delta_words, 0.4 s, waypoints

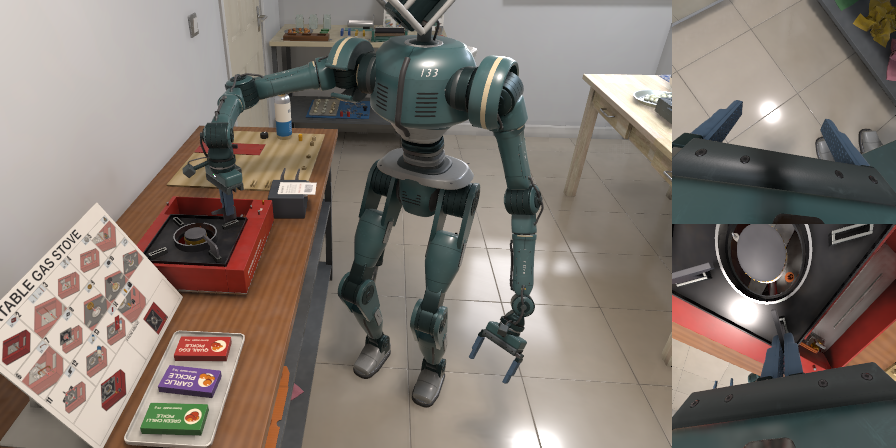R -290 682 1164, -1 100 0, -64 -1 76, 4. L 439 1150 1043, -41 84 -34, -61 2 79, 110. Base. Camera 1618, 0 53 85, 100 1 0

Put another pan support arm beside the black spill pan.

R left 4 down 6 near 2 tipaway 4 cw 1 tipright 5 close 4 L up 1 B500500500
